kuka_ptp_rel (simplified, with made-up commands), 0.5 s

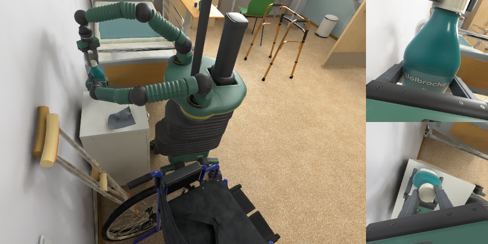R joints -10 45 -21 62 15 76 46, 608 -212 968, 0 0 -100, -82 -57 0, 39. L joints 8 94 64 57 10 36 -103, 609 -226 833, 6 -94 -34, -100 -7 0, 97. Torso joints 574. Base. Camera 420 992 1708, -23 -64 -73, -97 24 10

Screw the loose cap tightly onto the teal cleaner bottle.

R: PTP_REL {A1 -6.09, A2 1.92, A3 -12.12, A4 0.57, A5 8.82, A6 1.17, A7 52.02}
R: GRIP(28.9)
L: PTP_REL {A1 0.03, A2 -0.10, A3 0.00, A4 0.09, A5 0.01, A6 -0.02, A7 0.07}
L: GRIP(86.8)
